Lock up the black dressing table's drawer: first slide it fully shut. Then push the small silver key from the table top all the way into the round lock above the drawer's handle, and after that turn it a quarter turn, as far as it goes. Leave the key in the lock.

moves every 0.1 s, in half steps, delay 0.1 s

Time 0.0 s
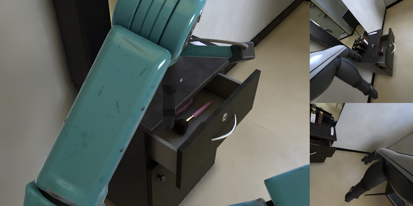C543 R620590398500600500490500599096t515488623i521606624m504606625e695555371 L503590351500600500510500401096t515512623i521394624m504394625e476591283

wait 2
Le503510512
Le505518520
L500504507
L504524537501500502500
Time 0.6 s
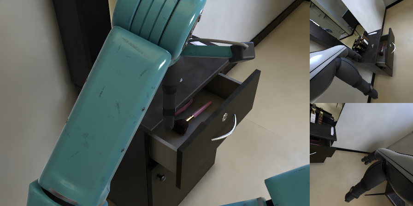C543 R620590398500600500490500599096t515488623i521606624m504606625e695555371 L503590351500600500510500401096t515512623i521394624m504394625e476593285

L508548570503500505500
L515562585507500507500
L522564581508500509500e488466515
L525560567511500510500e490464518
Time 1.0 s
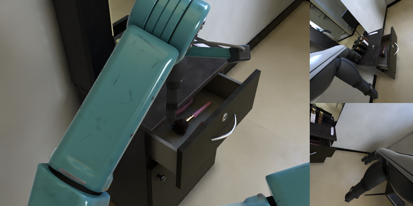C543 R620590398500600500490500599096t515488623i521606624m504606625e695555371 L504599363497600502510502401096t515512623i521394624m504394625e475589286

L528554553512500512500e491462520
L530556545513500513500e500502531
L539566544517500516500e522576547
L554578546520502521500e539616556
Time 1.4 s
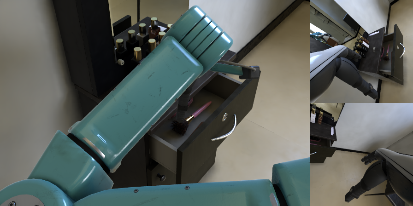C543 R620589398500600500490500599096t515488623i521606624m504606625e695555371 L510613376486599510510511401096t515512623i521394624m504394625e475589294

L564582538523502526500
L566580527524500527500
L568582519522500529500
L567582513523500530500
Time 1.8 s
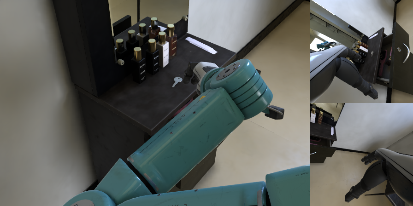C543 R620590398500600500490500599096t515488623i521606624m504606625e695555371 L523630384469592525506528404096t515512623i521394624m504394625e488612302

L564578508525500529500
L559576504525500529500
L556576503525502529500e562552490
L554578500523502530500e560544494
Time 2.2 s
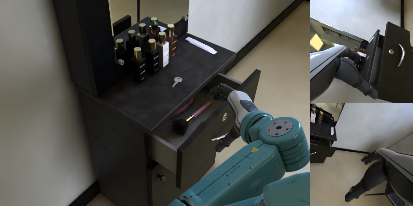C543 R620590398500600500490500599096t515488623i521606624m504606625e695555371 L536647386451577540499545411096t515512623i521394624m504394625e502627301

L551580499523500530500e562542497
L545582500525500529500e564538501
L537584503525500529500e564532505
L528588506522502529500e567528513
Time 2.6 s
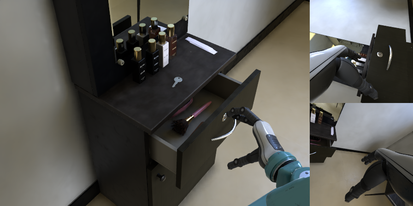C543 R620590398500600500490500599096t515488623i521606624m504606625e695555371 L544661387437559550488557419096t515512623i521394624m504394625e512634300

L514590515521502527500e567522524
L503588520519500523500
L498556515511500514500
hold
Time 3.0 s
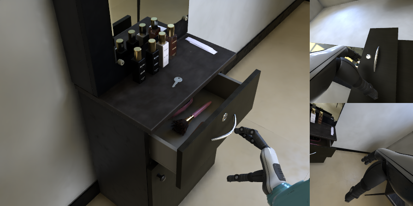C543 R620590398500600500490500599096t515488623i521606624m504606625e695555371 L548681390427535559475567430096t515512623i521394624m504394625e530639306

hold
L497502499
hold
L496502500
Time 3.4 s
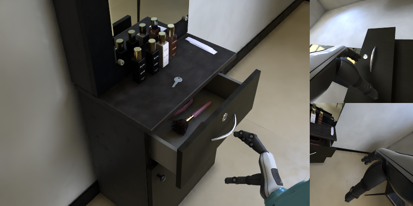C543 R620590398500600500490500599096t515488623i521606624m504606625e695555371 L548682391427534560474567430096t515512623i521394624m504394625e530639306

L482502513
L466504528
L457504533
L462504530
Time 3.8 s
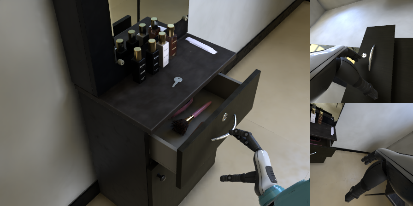C543 R620590398500600500490500599096t515488623i521606624m504606625e695555371 L543683394427534559474567430096t515512623i521394624m504394625e528638308

L467500527
L468500524
L466500528
L459500532
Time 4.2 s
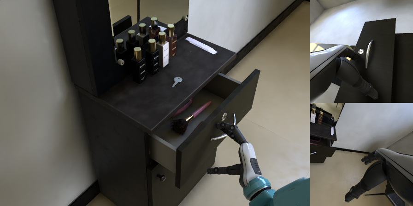C543 R620590398500600500490500599096t515488623i521606624m504606625e695555371 L536683400427534560474567430096t515512623i521394624m504394625e526637311

L456500535
L456500535
L454500536m500499500
L456500535
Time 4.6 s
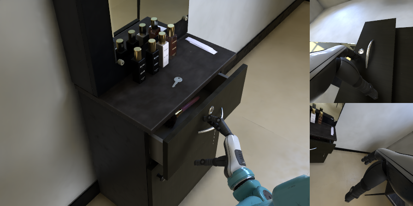C543 R620590398500600500490500599096t515488623i521606624m504606625e695555371 L529683406427534560474567430096t515512623i521394624m504394625e525635314

L461500531m500498500
L467500527
L475500520
L481500514
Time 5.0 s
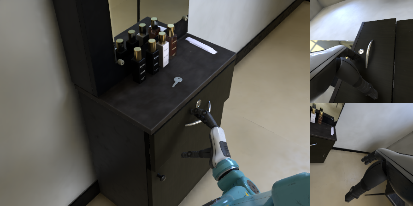C543 R620590398500600500490500599096t515488623i521606624m504606625e695555371 L521683412427534560474567430096t515512623i521394624m504394625e524633318

L484500512
L484500512
Lm499497501
L486502508
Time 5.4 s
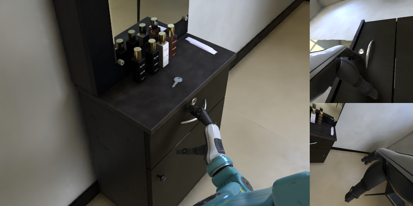C543 R620590398500600500490500599096t515488623i521606624m504606625e695555371 L519683415428533561473567431096t515512623i521394624m504396625e524633320

hold
Lm499495501
L490500506t500499500i500501500m500498500
L506494494495490489500
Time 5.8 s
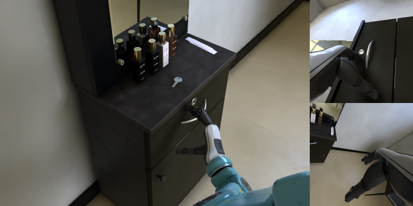C543 R620590398500600500490500599096t515488623i521606624m504606625e695555371 L519683415428533561472567431096t515512623i521394624m504396625e524633320

L525488480496484479500t500498500i500501500m499500500
L540482470498484473500t500499501i500501501m499501500
L542478469498484473500m500502500e495508477
L533472482499484472500
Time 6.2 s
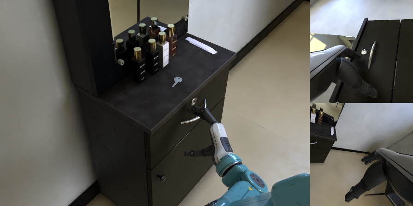C543 R620590398500600500490500599096t515488623i521606624m504606625e695555371 L523681411428542555486569429096t515510623i521396624m503395625e523634316

L526464496498484471500
L518456506498484471500
L512452512500482469500
L511452514500482469500
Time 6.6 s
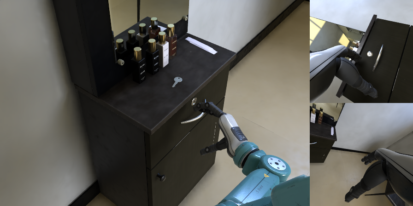C543 R620590398500600500490500599096t515488623i521606624m504606625e695555371 L529674409433558546510568427096t515510624i521397625m504396625e523635314

L509450515500482469500
L508450516500482469500
L508452516500482469500
L500460519499482472500
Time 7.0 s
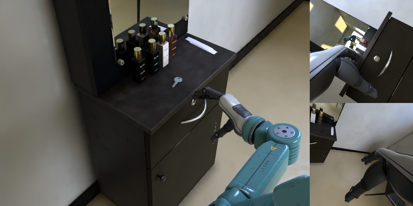C543 R620590398500600500490500599096t515488623i521606624m504606625e695555371 L531664412443573537535563430096t515510624i521397625m504396625e525635316

L489468523499482472500e508490528
L476480529500482469500
L466492533500484469500
L462502530500486474500
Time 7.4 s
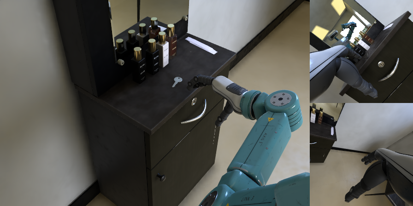C543 R620590398500600500490500599096t515488623i521606624m504606625e695555371 L529657417458586529559550437096t515510624i521397625m504396625e528632324

L466508525501488478500
L477514516500492486500
L487516510500496493500
L495514503
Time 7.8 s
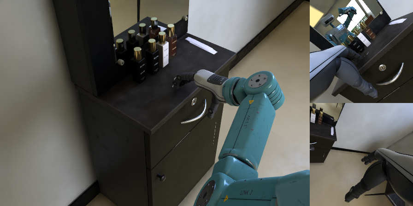C543 R620590398500600500490500599096t515488623i521606624m504606625e695555371 L523660422468591526570541442096t515510624i521397625m504396625e529631326

L498512501
L500510500
Lm500501500
hold
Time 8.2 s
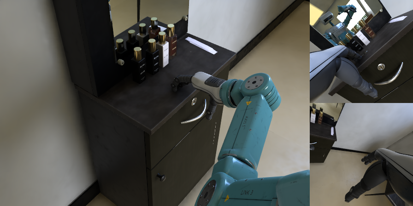C543 R620589398500600500490500599096t515488623i521606624m504606625e695555371 L523661422468591526570541442096t515510624i521396625m504395625e529631326

hold
L492504503m501502501
L484502508m501503501
L477502509497502499500
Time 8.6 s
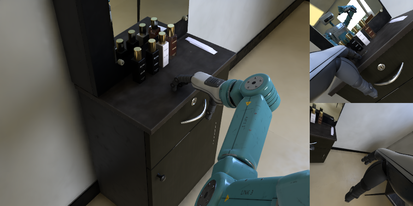C543 R620590398500600500490500599096t515488623i521606624m504606625e695555371 L522661423468591527570542442096t515510624i521396625m504395625e529631326

L477502509499504498500i500501501
L479502511499506498500
L480504513499508498500
L481504514499510498500
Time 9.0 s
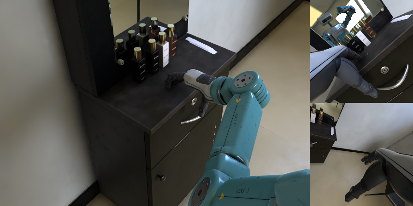C543 R620590398500600500490500599096t515488623i521606624m504606625e695555371 L518661425469591527568541440096t515510624i521398625m505397625e526630327

L484504517499510498500i500498499m499501500
L488504519497510499500
L492504521497512499500
L498504523499512498500
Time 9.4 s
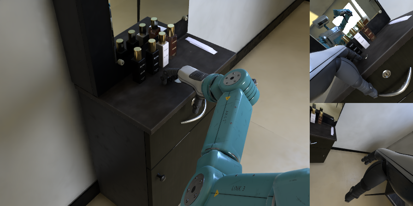C543 R620590398500600500490500599096t515488623i521606624m504606625e695555371 L515661429471591530563541434096t515510624i521399626m504397625e523628328

L501504521499512498500i501496499
L503504512
hold
L501504502m501500501
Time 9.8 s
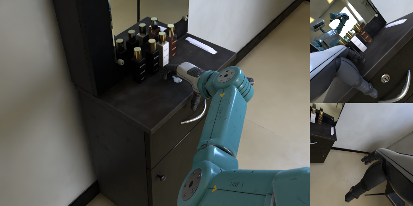C543 R620590398500600500490500599096t515488623i521606624m504606625e695555371 L515661432473591531560541431096t515510624i521396625m503397625e523627329

Li500501500
hold
hold
Lm501502500
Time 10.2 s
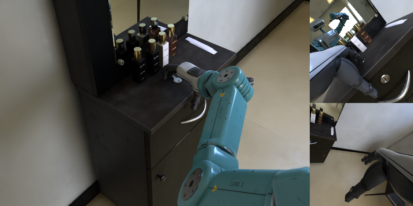C543 R620590398500600500490500599096t515488623i521606624m504606625e695555371 L515661432473591531560541431096t515510624i521396625m504396626e523627329

hold
L499502498
L497498499
L500494500
L507492500m500502500
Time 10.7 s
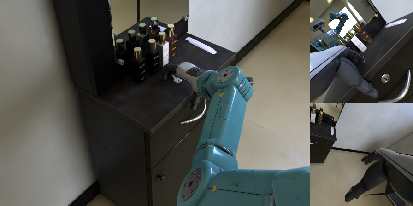C543 R620590398500600500490500599096t515488623i521606624m504606625e695555371 L515661432474591531560540431096t515510624i521396625m505397625e522627329

L515494502m500501500e501496506
L521498503m499499500
L518504503
L517508501
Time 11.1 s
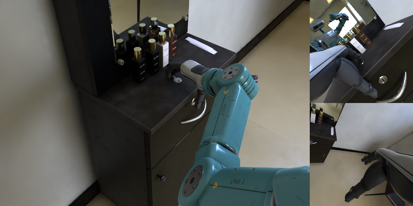C543 R620590398500600500490500599096t515488623i521606624m504606625e695555371 L518660433474592531560540431096t515510624i521396625m504397626e523626330

L512508497
L509508495
L510506489
L514504484
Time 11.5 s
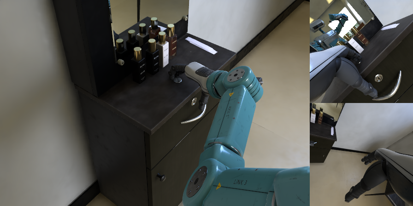C543 R620590398500600500490500599096t515488623i521606624m504606625e695555371 L521661432474591531560541431096t515510624i521396624m504394625e525627330

L515502482m500503500
L513502483i500501501
L513504483m501503500
L516504483i499502501
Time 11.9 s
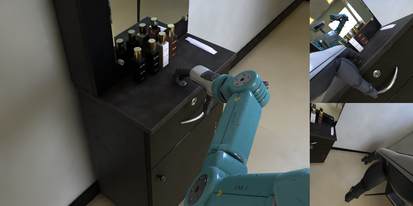C543 R620590398500600500490500599096t515488623i521606624m504606625e695555371 L523661428474591531560541431096t515510624i521396625m504395625e525629328

L517502482m501504501
L515502482
L515504482i500503501m500504501
L515504482
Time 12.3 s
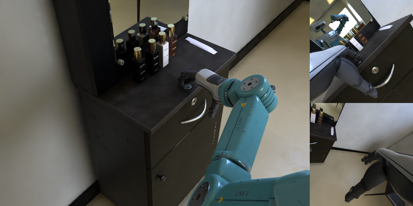C543 R620590398500600500490500599096t515488623i521606624m504606625e695555371 L527661424473591531560541431096t515510624i521396625m504396625e526631324

L517504482
L516504483
L516504483
L516504483m500504500
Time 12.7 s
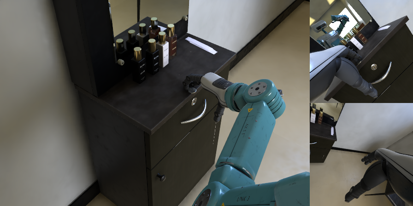C543 R620590398500600500490500599096t515488623i521606624m504606625e695555371 L530661421473591531560541431096t515510624i521397625m504396625e526633322

L512504488
hold
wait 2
L498500501t500501500i499500500m500502501
L498496504t500499501i500502501m500504501
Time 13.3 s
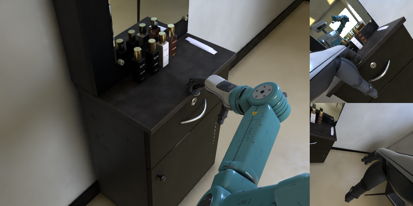C543 R620590398500600500490500599096t515488623i521606624m504606625e695555371 L531661419473591531560541431096t515510624i521397625m504397625e527633321

L498496504501500502500
L498498504m500503500
L498500504504500502500t500495501m500501500
L496500505504500502500t500496501i500501500m500502500
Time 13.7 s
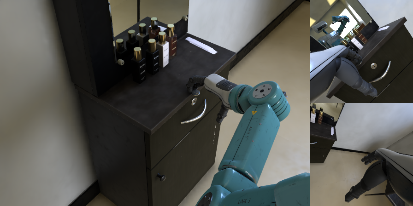C543 R620590398500600500490500599096t515488623i521606624m504606625e695555371 L531660420472591532559542431094t515508624i521399626m504400626e527633321

L496500505504500502500t500496501m500500499
L496500505504500502500t500493501i500503501m500502500
L498500504502500503500t500498500i500503500m500503500
L498500504502500503500t499500500i500500499m500501500
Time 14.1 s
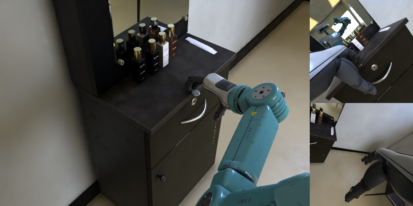C543 R620590398500600500490500599096t515488623i521606624m504606625e695555371 L530660421471589534559545432088t515504625i521400626m504401625e526633321

L498498504504500502500t500497500i500503500m500502500
L497500502504500502500t500498499i500500499m500504500
L497500502504500502500i500504500m500505500
L498500504504500502500t500498499m500505500
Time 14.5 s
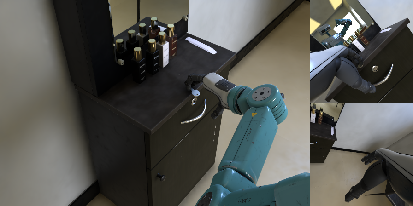C543 R620590398500600500490500599096t515488623i521606624m504606625e695555371 L529660422469588536558547433081t515500625i521403626m504404625e526633321

L498500504502500503500t500496500i500504500m500504500
L498500504502500503500t500494500i500504500m500505500e492496503
L498498504504500502500i500504500
L495498503504500502500t500495500i500504500m500505500
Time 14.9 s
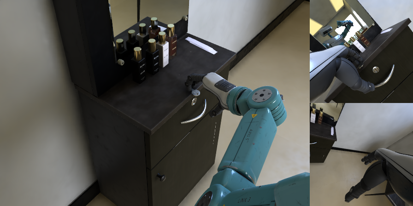C543 R620590398500600500490500599096t515488623i521606624m504606625e695555371 L529660423467586538556550435071t515495624i521408626m504411625e526632322

L497500502502502503500i500504500
L497500502502500503500t500496500i500504500m500505500
L498500504504500502500i500504500m500503500
L498498504504500502500t500495500i500504500m500504500
